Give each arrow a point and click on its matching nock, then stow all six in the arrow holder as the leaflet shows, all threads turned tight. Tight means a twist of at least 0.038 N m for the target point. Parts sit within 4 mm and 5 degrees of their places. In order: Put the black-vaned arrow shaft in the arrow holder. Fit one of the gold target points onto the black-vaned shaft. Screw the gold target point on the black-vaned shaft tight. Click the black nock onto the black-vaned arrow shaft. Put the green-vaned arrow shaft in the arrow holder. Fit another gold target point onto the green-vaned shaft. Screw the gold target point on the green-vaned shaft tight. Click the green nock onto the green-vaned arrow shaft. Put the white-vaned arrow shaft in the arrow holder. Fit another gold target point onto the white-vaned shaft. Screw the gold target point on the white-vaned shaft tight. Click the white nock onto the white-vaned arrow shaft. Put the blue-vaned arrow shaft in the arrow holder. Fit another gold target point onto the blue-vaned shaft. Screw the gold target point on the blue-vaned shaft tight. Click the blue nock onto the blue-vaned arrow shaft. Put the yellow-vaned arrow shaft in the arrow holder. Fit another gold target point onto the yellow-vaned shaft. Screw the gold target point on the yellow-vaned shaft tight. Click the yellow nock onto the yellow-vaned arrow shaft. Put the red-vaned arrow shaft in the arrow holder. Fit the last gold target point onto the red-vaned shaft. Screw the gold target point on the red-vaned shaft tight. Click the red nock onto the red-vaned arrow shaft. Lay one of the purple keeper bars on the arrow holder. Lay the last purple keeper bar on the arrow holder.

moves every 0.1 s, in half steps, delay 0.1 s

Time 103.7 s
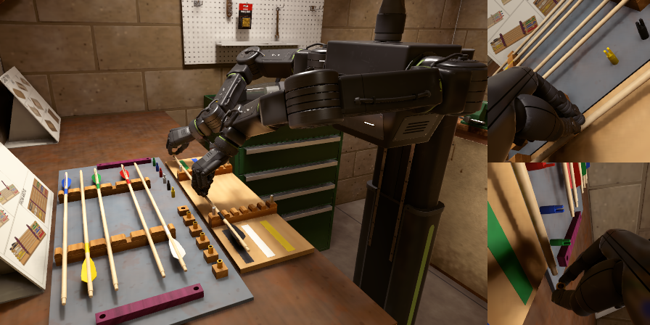C522 R442601529464576554410488457000t513530605i514548606m505537558r492535551l482534546e508532573 L477600453499600500590501543000t512461604i520457606m505455606r492465551l482466546e531531399

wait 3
R497502496
R495502497
hold
R496502499
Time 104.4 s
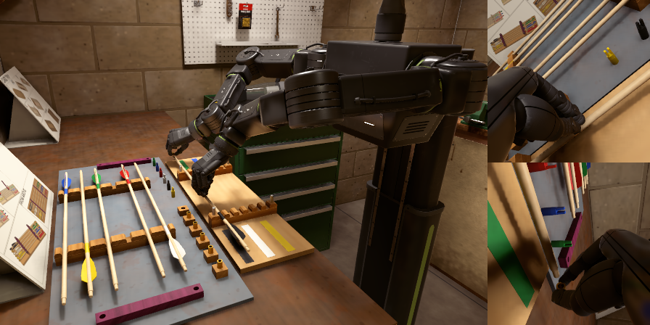C522 R442602528464576554410488457000t513530605i514548606m505537558r492535551l482534546e508532573 L477600453499600500590501543000t512461604i520457606m505455606r492465551l482466546e531531399

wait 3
R497502494
R494504491
R494506489
R494506489
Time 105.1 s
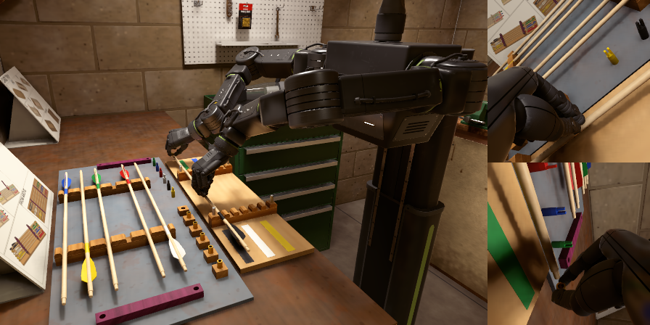C522 R442602528464576553410488457000t513530605i514548606m505537558r492535551l482534546e507532572 L477600453499600500590501543000t512461604i520457606m505455606r492465551l482466546e531531399

R496504491
R499502492
R501502494
R503500493
